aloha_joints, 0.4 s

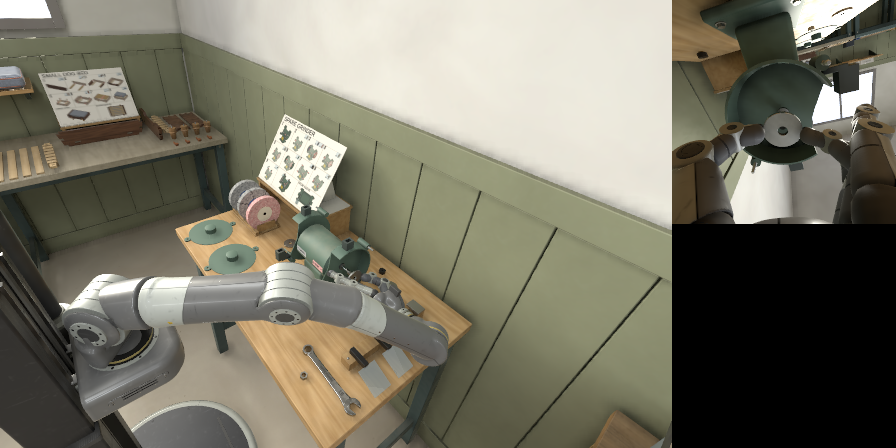R joints 41 72 12 57 -4 148 96, 639 -135 170, -2 100 -1, -96 -1 29, 43, tips 0 -36 158, 30 102 174, 0 30 160, -30 95 176. Torso joints 759. Base. Camera 125 -645 882, 52 62 -58, 79 -61 5
[0.715, 1.251, 0.209, 0.988, -0.061, 2.579, 1.673, 0.28, 0.000, -0.036, 0.158, 0.030, 0.102, 0.174, 0.000, 0.030, 0.160, -0.030, 0.095, 0.176, 0.759, 0.000, 0.000, 0.000]

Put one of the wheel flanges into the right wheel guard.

[0.702, 1.234, 0.195, 1.020, -0.031, 2.558, 1.675, 0.18, 0.000, -0.030, 0.156, 0.030, 0.107, 0.170, 0.000, 0.021, 0.157, -0.030, 0.095, 0.177, 0.759, 0.000, 0.000, 0.000]
